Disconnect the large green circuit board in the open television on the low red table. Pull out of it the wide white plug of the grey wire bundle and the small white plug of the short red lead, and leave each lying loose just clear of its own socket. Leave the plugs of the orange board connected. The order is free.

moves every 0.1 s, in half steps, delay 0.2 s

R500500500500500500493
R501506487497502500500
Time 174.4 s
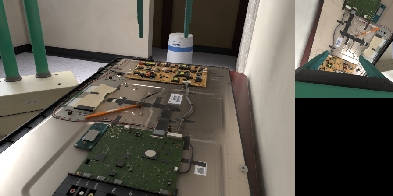C525 R512533439503600504400503498128e443458507

R503516466493504501488
R504530442490506501500
R506540424486508503487
R509546412483510503500
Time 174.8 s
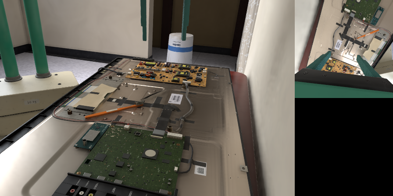C525 R512535436503600501400503499109e444460506

R510548405482512501487
R507550402480512503500
R506548404480510503488
R507548405482510501500
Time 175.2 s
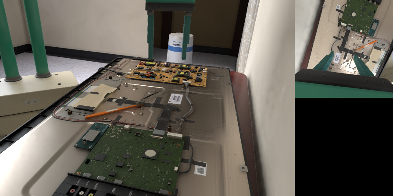C525 R514546415500599488400501507083e449467497

R509548407482510501488
R509550407483510503500
R509552407483510503491
R507554414482510501500
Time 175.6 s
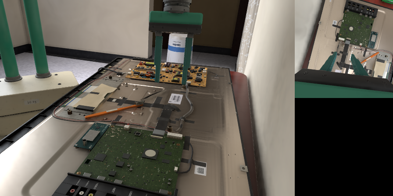C525 R516557395495597475401499515059e454475486

R507556425482510501497
R506552443484508501500
R504542465489506500500
R503526483
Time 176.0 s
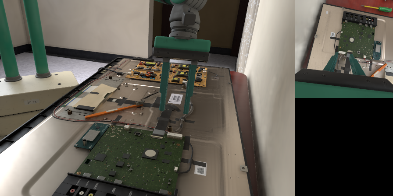C525 R517569377490593464403499523047e458482473

hold
hold
hold
hold
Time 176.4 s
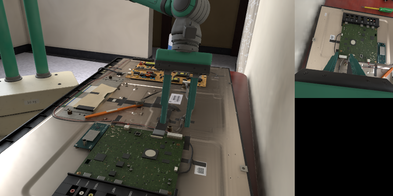C525 R517573374490591460403500525047e459484468

R500514497
R501528496
R501532496
R500526497
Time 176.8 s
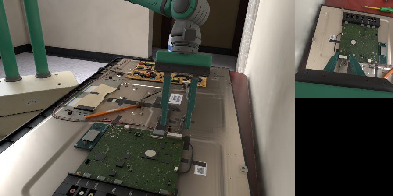C525 R518575373490591460403500524047e458484468

R499516499
R501510501
R503506503
R501500504
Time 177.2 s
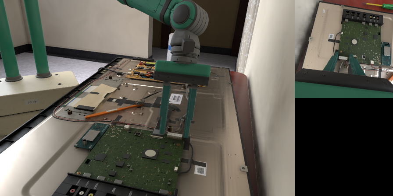C525 R517580372490591460403500525047e458486465

hold
R500500497500500500460
R499500496500500500460
R499500496500500500464
